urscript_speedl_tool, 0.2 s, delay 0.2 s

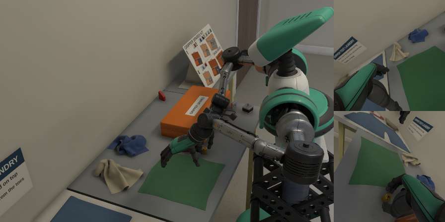R 104 1007 1346, 1 100 -2, -82 -1 -57, 33, tips 15 23 124, 23 71 126, 6 70 126, -10 41 66, -21 40 59. L -2 856 1070, 0 100 0, 97 0 -23, 96, tips 15 12 123, 21 -106 124, 4 -106 125, -13 -107 122, -28 -104 102. Base. Camera 1838, -3 51 86, 100 6 0

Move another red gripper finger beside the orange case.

speedl(in_tool([0.003, -0.002, -0.068, 0.00, 0.00, 0.00]), a=5) # right
rq_move(169) # right
set_thumb([0.000, 0.000, 0.000]) # right
set_index([0.000, 0.000, 0.000]) # right
set_middle([0.000, 0.000, 0.000]) # right
set_ring([0.000, 0.000, 0.000]) # right
set_little([0.000, 0.000, 0.000]) # right
speedl(in_tool([0.000, 0.000, 0.000, 0.00, 0.00, 0.00]), a=5) # left
rq_move(0) # left
set_thumb([0.000, 0.000, 0.000]) # left
set_index([0.000, 0.000, 0.000]) # left
set_middle([0.000, 0.000, 0.000]) # left
set_ring([0.000, 0.000, 0.000]) # left
set_little([0.000, 0.000, 0.000]) # left
set_base([0.000, 0.000, 0.00])
